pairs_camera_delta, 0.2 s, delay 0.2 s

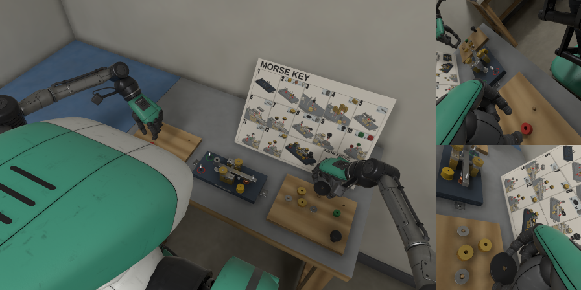R 308 124 918, 0 64 76, -48 -67 56, 29, tips 15 17 124, 15 76 125, 6 45 63, -10 43 56, -22 42 51. L -227 -36 1034, -1 64 77, -80 -46 38, 17, tips 16 -25 125, 15 -69 125, 7 -44 74, -10 -40 66, -21 -39 59. Base. Camera 849, 1 -64 -77

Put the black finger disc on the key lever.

R: position x=-51 y=-19 z=-9 rotation rx=+0.0 ry=+1.8 rz=+2.1 grip=-15 thumb thumb_x=+0 thumb_y=+8 thumb_z=-1 index index_x=+1 index_y=-8 index_z=-2 middle middle_x=+0 middle_y=+0 middle_z=+0 ring ring_x=+0 ring_y=+0 ring_z=+0 little little_x=+1 little_y=-1 little_z=+1 | L: position x=+0 y=+0 z=+0 grip=+1 thumb thumb_x=+0 thumb_y=-1 thumb_z=+0 index index_x=+0 index_y=+1 index_z=+0 middle middle_x=+0 middle_y=+0 middle_z=+0 ring ring_x=+0 ring_y=+0 ring_z=-1 little little_x=+0 little_y=+0 little_z=+0 | base forward=+0 left=+0 turn_left=+0.0
